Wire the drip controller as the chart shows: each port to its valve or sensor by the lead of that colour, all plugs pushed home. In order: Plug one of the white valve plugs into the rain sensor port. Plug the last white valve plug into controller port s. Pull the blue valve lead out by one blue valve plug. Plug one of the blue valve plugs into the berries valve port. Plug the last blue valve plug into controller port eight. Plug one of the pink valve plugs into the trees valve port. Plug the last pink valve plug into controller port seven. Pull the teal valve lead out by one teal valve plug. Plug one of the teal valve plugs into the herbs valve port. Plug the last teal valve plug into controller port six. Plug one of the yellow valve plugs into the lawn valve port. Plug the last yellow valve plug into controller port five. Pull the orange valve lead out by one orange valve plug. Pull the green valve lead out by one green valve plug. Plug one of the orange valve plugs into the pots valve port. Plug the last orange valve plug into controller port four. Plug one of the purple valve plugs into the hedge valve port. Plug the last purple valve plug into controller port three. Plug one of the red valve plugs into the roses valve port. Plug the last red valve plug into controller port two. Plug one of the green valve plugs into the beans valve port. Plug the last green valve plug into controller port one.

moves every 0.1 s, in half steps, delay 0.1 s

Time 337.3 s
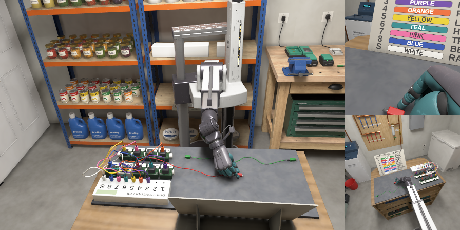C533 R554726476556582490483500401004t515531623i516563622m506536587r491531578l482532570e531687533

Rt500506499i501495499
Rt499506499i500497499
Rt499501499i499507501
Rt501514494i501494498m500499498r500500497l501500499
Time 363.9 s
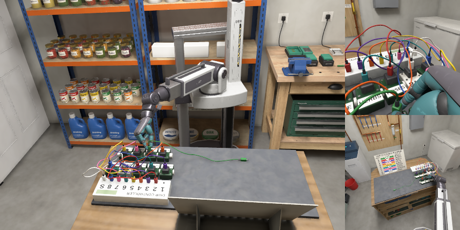C533 R458712513535581452420499440000t518543621i516564622m507533570r492529564l483531557e477676575

hold
hold
hold
R506510498
R508512497t501530482i507463484
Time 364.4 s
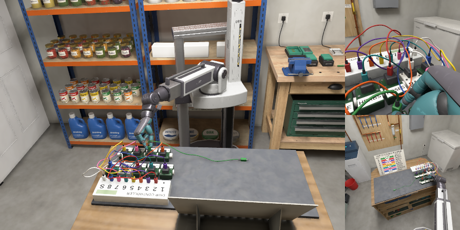C533 R458712513535581452420499440000t518543621i515564622m507533570r492529564l483531557e477676575

R508514497
R505516496
R505518496
R505518496
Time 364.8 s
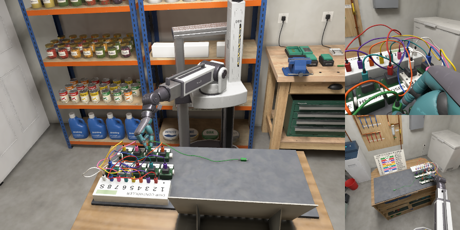C533 R459712514535581452420499440000t517543621i516564623m507533570r492529564l483531557e478677576

R506514498
R505516496
hold
R505516496t504531480i507463484
R505512496
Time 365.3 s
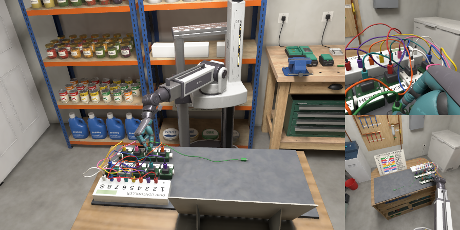C533 R459713514535581452420498440000t517543621i516565623m507533570r492529564l483531557e478677575

R505508496
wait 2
R501504497t503524486i505471490
R501502497t501509496i502490498r500500499
R501502497t500499500i500501500r500500501
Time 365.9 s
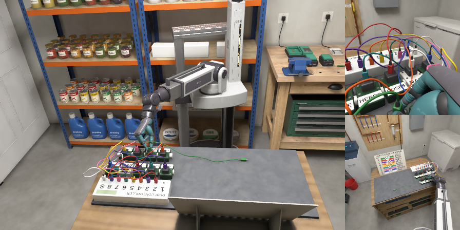C533 R459713514535581452420499440000t517544621i515565623m507533570r492529564l483531557e478677575

Rr499500500
Ri499501500r500500499
R499502496t500500499r500500499
R496502495t500498500i500502500
R496500495t500496500i500504500
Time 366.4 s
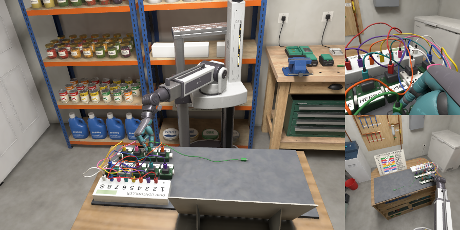C533 R459713513535581453420500440000t517541621i515567623m507533570r493529564l483531557e477677575

Rt500496500i500503500
Ri500501500
R499502498t500499499i500498500
Rt500496500m500500503r500500504l500500502
Rt499493501i500498500m500502511r499499506l500501508
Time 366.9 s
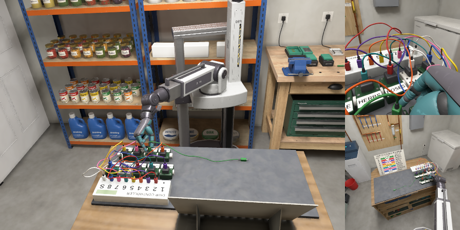C533 R458713513535581453420500440000t517536621i515570623m507533570r493529564l483531557e477677575

Ri500498500m500501508r499501509l500500506
R501500497i500498500m499503511l500501509
Rm499502507
Rt499499500m500502507r500501503l500501506
